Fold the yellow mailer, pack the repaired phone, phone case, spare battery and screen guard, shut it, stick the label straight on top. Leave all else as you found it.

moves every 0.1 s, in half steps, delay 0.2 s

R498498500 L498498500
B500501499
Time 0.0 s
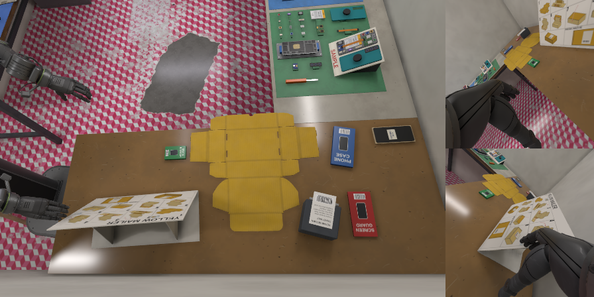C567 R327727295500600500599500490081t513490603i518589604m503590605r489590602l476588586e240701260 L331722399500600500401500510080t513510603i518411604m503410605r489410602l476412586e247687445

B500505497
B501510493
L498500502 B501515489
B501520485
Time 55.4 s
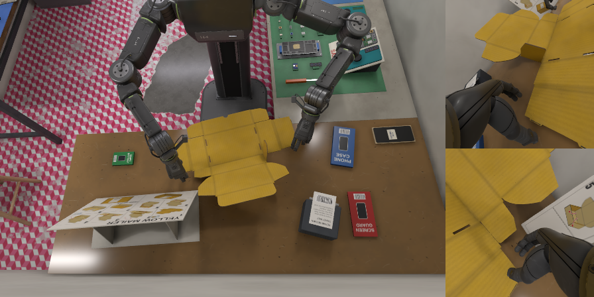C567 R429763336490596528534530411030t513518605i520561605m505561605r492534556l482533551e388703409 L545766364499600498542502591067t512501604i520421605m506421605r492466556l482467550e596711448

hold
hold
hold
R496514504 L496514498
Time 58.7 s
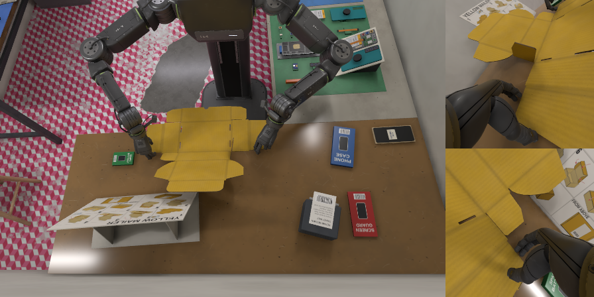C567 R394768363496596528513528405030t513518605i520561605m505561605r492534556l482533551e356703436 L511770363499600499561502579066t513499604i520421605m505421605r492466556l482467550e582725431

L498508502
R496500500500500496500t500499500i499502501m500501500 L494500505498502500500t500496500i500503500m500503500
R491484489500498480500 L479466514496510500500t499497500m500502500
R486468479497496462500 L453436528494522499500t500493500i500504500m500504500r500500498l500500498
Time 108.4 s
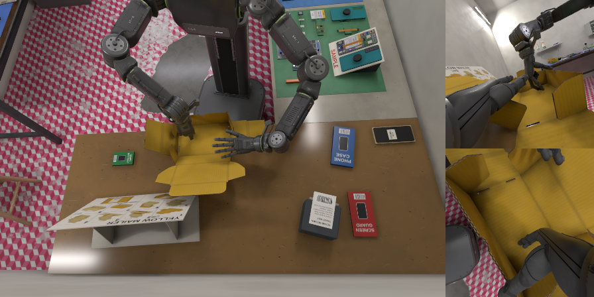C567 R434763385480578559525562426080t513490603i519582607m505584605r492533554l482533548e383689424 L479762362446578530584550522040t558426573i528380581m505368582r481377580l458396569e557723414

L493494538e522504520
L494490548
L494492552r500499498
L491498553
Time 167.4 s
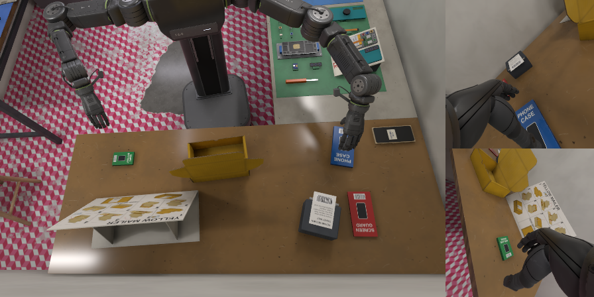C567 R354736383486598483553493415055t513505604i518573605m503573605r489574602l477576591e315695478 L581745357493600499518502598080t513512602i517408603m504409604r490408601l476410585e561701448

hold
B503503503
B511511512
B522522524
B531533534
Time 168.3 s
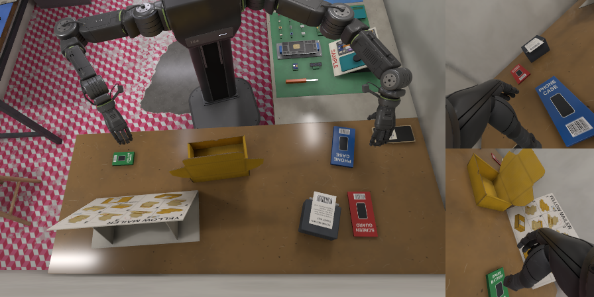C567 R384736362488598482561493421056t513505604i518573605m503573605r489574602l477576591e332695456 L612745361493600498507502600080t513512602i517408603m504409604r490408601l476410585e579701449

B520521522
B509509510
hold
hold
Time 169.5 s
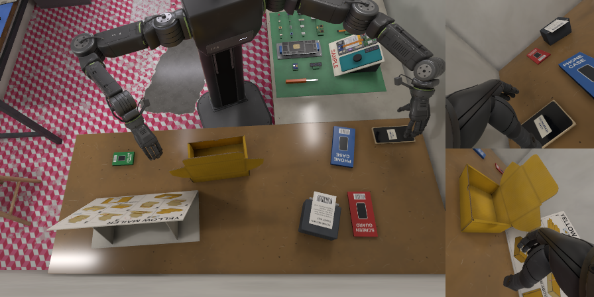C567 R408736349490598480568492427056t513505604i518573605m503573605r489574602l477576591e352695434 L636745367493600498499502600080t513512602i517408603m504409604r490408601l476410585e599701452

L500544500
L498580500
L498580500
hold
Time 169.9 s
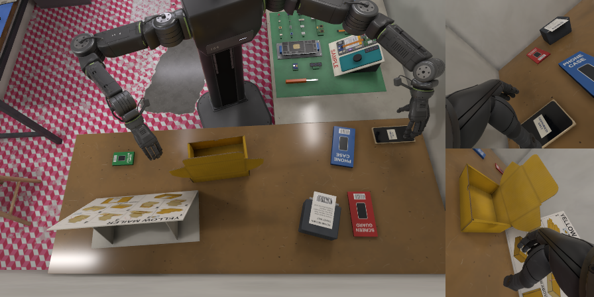C567 R408736349490598480568492427056t513505604i518573605m503573605r489574602l477576591e352695434 L636748366493600498499502600080t513512602i517408603m504409604r490408601l476410585e599701452

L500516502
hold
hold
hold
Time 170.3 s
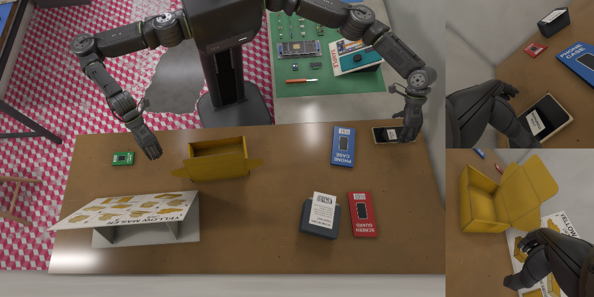C567 R408736349490598480568493427056t513505604i518573605m503573605r489574602l477576591e352695434 L636756366493600498499502600080t513512602i517408603m504409604r490408601l476410585e598706450

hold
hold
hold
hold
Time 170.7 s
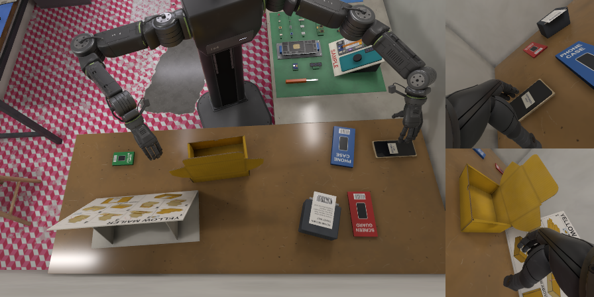C567 R408736349490598480568493427056t513505604i518573605m503573605r489574602l477576591e352695434 L636756366493600498499502600080t513512602i517408603m504409604r490408601l476410585e598706450

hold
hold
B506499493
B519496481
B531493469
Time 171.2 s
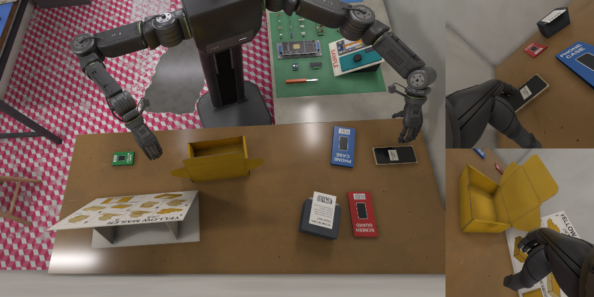C567 R408736349490598480568492427056t513505604i518573605m503573605r489574602l477576591e352695434 L636756366493600498499502600080t513512602i517408603m504409604r490408601l476410585e598706450

B535491465
B530492470
B518496482
hold
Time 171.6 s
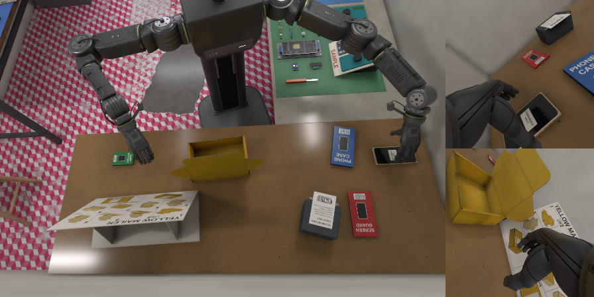C567 R400736343488598481562493422056t513505604i518573605m503573605r489574602l477576591e350695432 L628757343493600498506502600080t513512602i517408603m504409604r490408601l476410585e596706429

hold
hold
hold
hold
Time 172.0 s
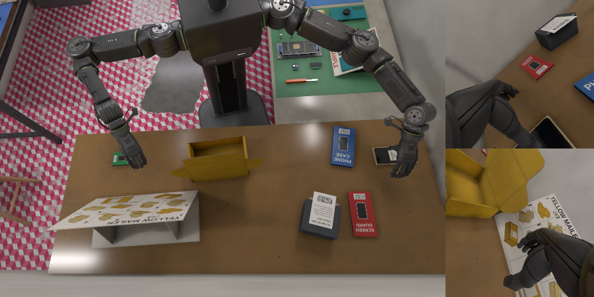C567 R395736342488597481560492420056t513505604i518573605m503573605r489574602l477576591e349696432 L624756334493600498509502600080t513512602i517408603m504409604r490408601l476410585e595706422

hold
hold
hold
hold
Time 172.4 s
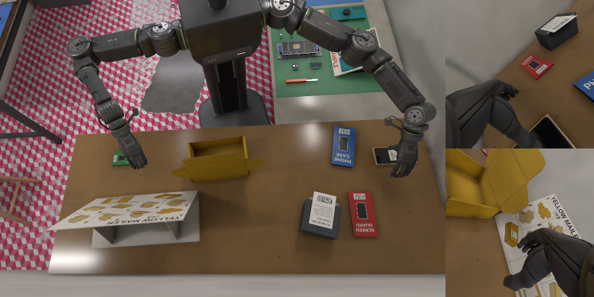C567 R395736341488598482560493420055t513505604i518573605m503573605r489574602l477576591e349695432 L624757334493600499509502600080t513512602i517408603m504409604r490408601l476410585e594706421

hold
L516498521500494500500
L534498543500488500500
L551498563500484500500
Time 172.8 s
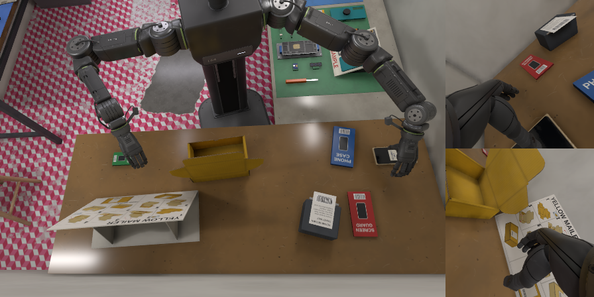C567 R395736341488598482560492420056t513505604i518573605m503573605r489574602l477576591e349695432 L624756334493600499509502600080t513512602i517408603m504409604r490408601l476410585e595706421

L553498563500484500500
L538498545
L520498526500494500500
hold
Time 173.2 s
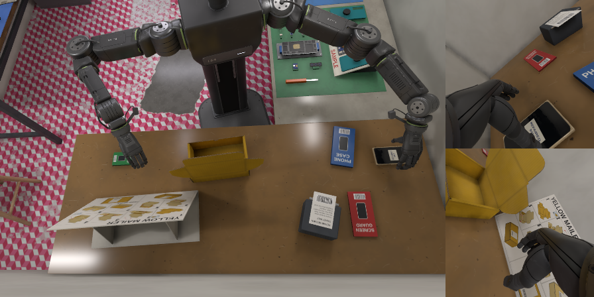C567 R396736341488598482560492420056t513505604i518573605m503573605r489574602l477576591e349695432 L631756342493600498502502600080t513512602i517408603m504409604r490408601l476410585e598706429

L502498504
hold
hold
L502524500500498500500i500501500r500501500
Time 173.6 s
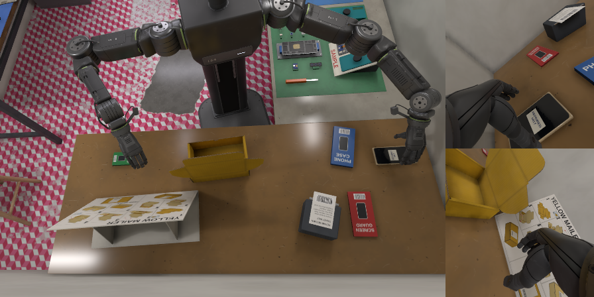C567 R395736341488598482560493420056t513505604i518573605m503573605r489574602l477576591e349695432 L633756345493600498499502600080t513512602i517408603m504409604r490408601l476410585e600705432

L504550498
L504572498500496500500
L504576500
L502558502
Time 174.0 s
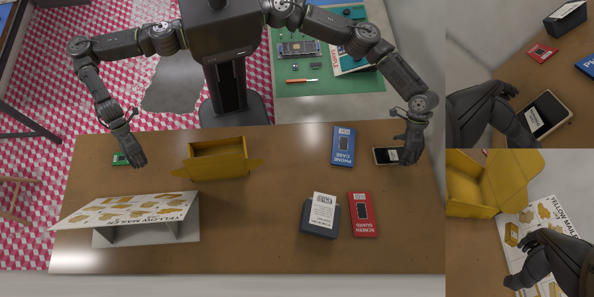C567 R395736341488598482560492420056t513505604i518573605m503573605r489574602l477576591e349695432 L634762345493600498498502600080t513512602i517410603m504409604r490409601l476410585e598708429

L500534502
L500514502
hold
hold
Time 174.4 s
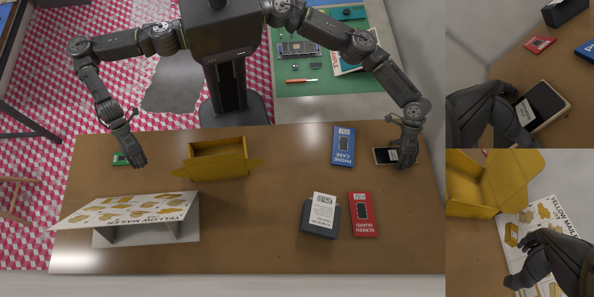C567 R396736341488598482560493420056t513505604i518573605m503573605r489574602l477576591e349695432 L634770345493600498497502600080t513512602i517409603m504409604r490409601l476410585e596712427

hold
Lt500497501i500502501m500502501r500501501l500503502
Lt500495502i500504502m500504502r500504501l500505503
Lm500504501
Li500503501m500505501r500505500l500503502
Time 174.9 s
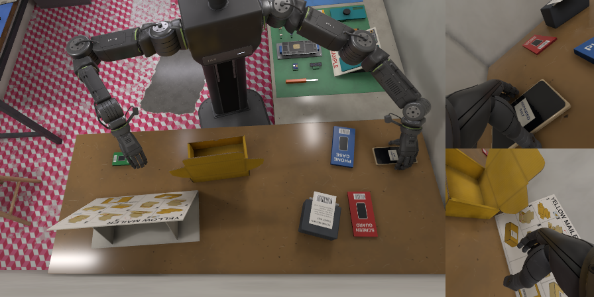C567 R395736341488598482560492420056t513505604i518573605m503573605r489574602l477576591e349695432 L634770344493600497497502600080t513511603i517410604m504409604r490409602l476412586e596712427

Lt500497501i500505501r500505500l500503502
Lr500505500l500503502
Lt500495501i500505500r500505500l500503502
Lr500505500l500504502
Lt500494501i500503500r500505500l500504502
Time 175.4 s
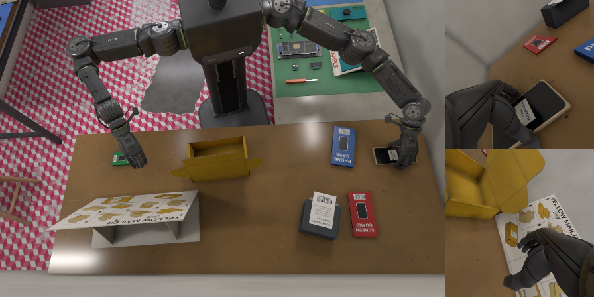C567 R395736341488598482560492420056t513505604i518573605m503573605r489574602l477576591e349695432 L634770344493600497497502600080t513509604i517417606m504410605r490417602l476417589e596712427

Lt500494500i500504499m500506500r500505500
Li500504500r500501500l500504501
Lt500498501i500504500m500506501r500499500l500505501
Lt500499501i500499500m500507501l500505501
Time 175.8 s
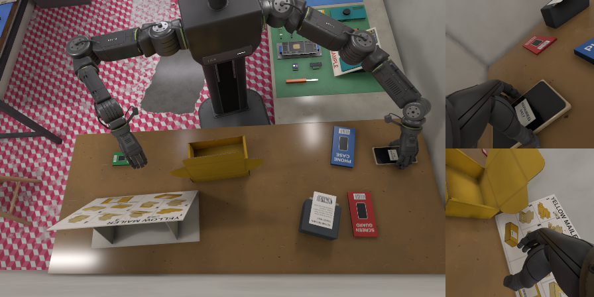C567 R395736341488598482560492420056t513505604i518573605m503573605r489574602l477576591e349695432 L634770344493600498497502600076t513505604i517422605m504412605r490422602l476422591e596712427

Ll500506500
L500502504t500499500l500505500
Lm500506500l500504500
Ll500505500
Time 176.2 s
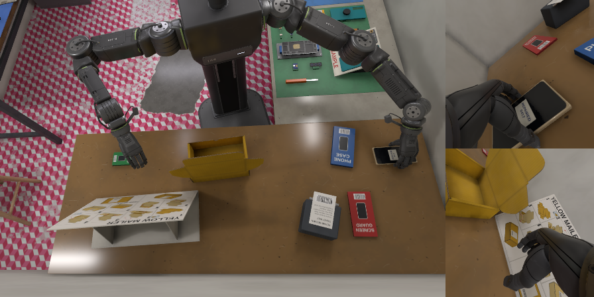C567 R395736341488598482560492420056t513505604i518573605m503573605r489574602l477576591e349695432 L634770344493600497497502600074t513506604i517422605m504416605r490421602l477430592e596712427

Lm500506500l500505500
Lm500506501l500505500
Lm500506501l500505500
Ll500505500
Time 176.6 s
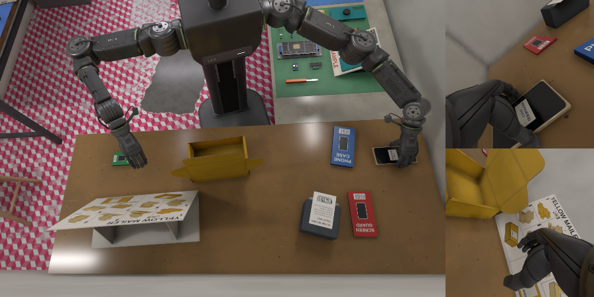C567 R395736341488598482560492420056t513505604i518573605m503573605r489574602l477576591e349695432 L634770344493600497497502600072t513506604i517421605m504420604r490421602l477436592e596712427

Lm500505500l500505500
Lm500505500l500505500
Ll500505500
Lm500506500l500505500
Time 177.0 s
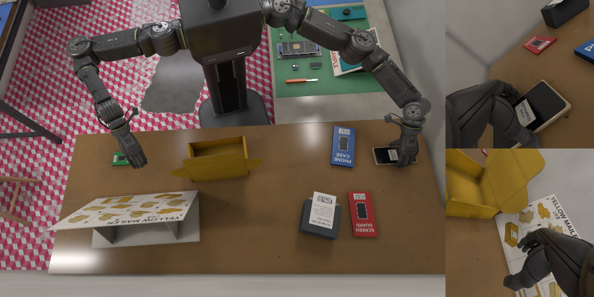C567 R395736341488598482560492420056t513505604i518573605m503573605r489574602l477576591e349695432 L634770344493600497497503600071t513506604i517421605m504422605r490421602l477442592e596712427

Ll500505500
Lt500495501i500503500m500501500r500501500l500483501
Lt500489502i500506501m500502501r500502500l500479500
Lt500483502i500509501m500504501
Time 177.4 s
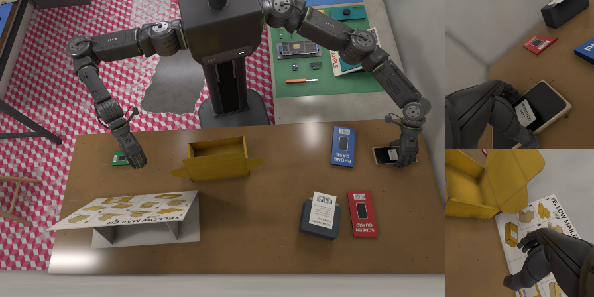C567 R395736341488598482560492420056t513505604i518573605m503573605r489574602l477576591e349695432 L634770344493600497497503600070t513506604i517422605m504423605r490421602l476444593e596712427

Lt500483502r500503500
Lm500506500
hold
hold
L500490502
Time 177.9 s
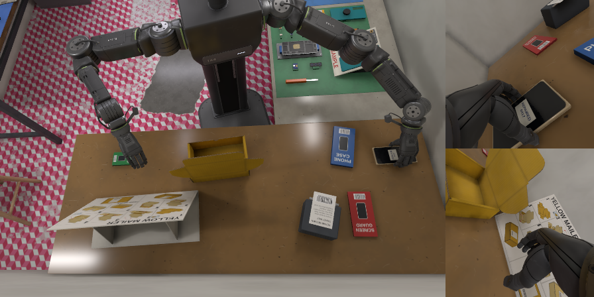C567 R395736341488598482560492420056t513505604i518573605m503573605r489574602l477576591e349695432 L634770345493600497497502600068t513503605i517423606m504422605r490422602l477427592e596712427

L500470502
L498424502
L490382503e527442532
L459368510e535438557
L420384519
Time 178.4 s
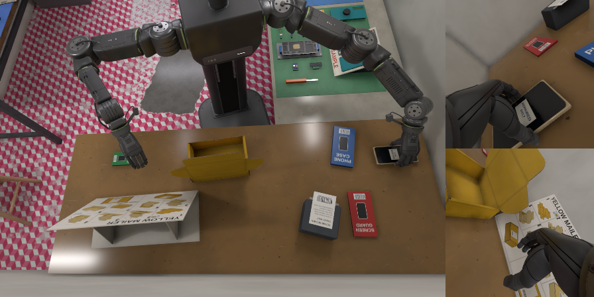C567 R396736341488598482560493420056t513505604i518573605m503573605r489574602l477576591e349695432 L634766344493600498497502600067t513503605i517423606m504423605r490422602l477426592e597710429

L379424526
L355458530
L341482530500500502500
L335492532
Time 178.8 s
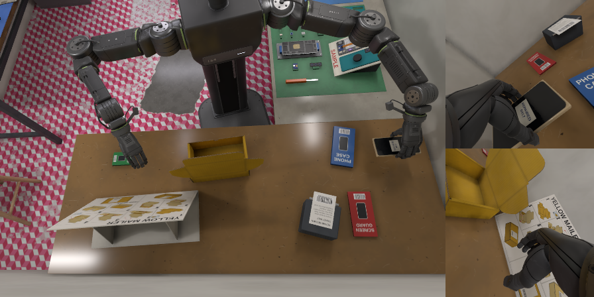C567 R395736341488598482560492420056t513505604i518573605m503573605r489574602l477576591e349696432 L621747347494600498497502600067t513503605i517423606m504423605r490422602l477426592e604700443

L335496532
L335496532
L335496532
L335496530500500502500e498498482
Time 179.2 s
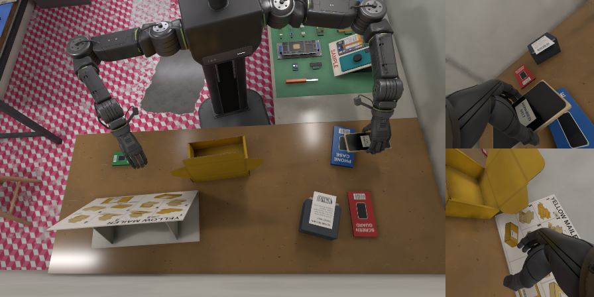C567 R395736341488598482560493420056t513505604i518573605m503573605r489574602l477576591e349696432 L595745351494600498497502600067t513503605i517423606m504423605r490422602l477426592e605699450

L335496530e495502467
L335496530
L337496532
L337496532
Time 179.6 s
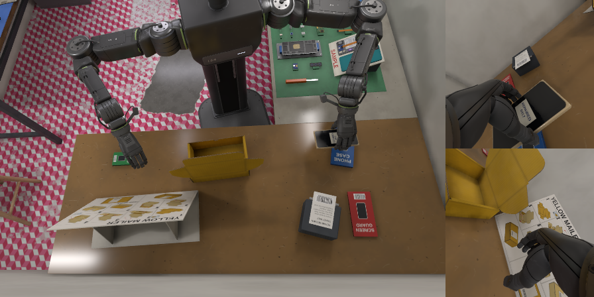C567 R395736341488598482560493420056t513505604i518573605m503573605r489574602l477576591e349695432 L572745355494600498496502600067t513503605i517423606m504423605r490422602l477426592e605699448

L337494528500500502500
L337494522e456516386
L337494508e438492364
L338496492e421458351
